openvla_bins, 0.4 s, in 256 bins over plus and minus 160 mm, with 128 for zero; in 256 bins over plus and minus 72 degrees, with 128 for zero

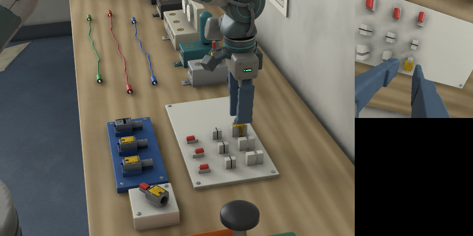R 130 -15 1224, 4 86 51, -18 -50 85, 31. Base. Camera 681, -5 -86 -51

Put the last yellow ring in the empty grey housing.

128 128 128 128 128 128 88 128 128 128
